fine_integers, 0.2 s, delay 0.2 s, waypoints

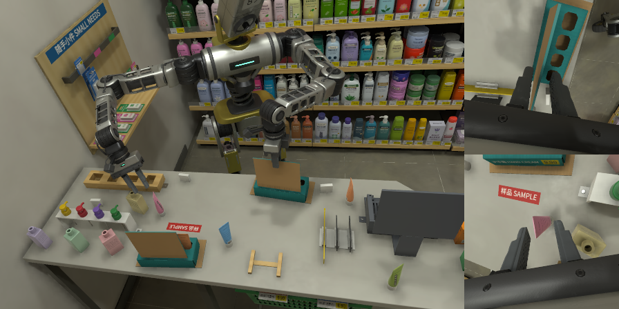R 407 -484 167, 36 21 -91, 0 -97 -23, 34. L 488 -8 195, 0 0 -100, -86 51 0, 24. Base. Camera 1286 -220 1027, -73 6 -68, 22 96 -15
40680,-48355,16694,-28692,616,-5279,3396,48784,-848,19481,15463,-27318,-32,2434,0,0,0

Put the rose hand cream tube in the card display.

40703,-48333,16717,-28658,640,-5250,3396,49466,621,22277,16777,-26475,24,2351,0,6,2
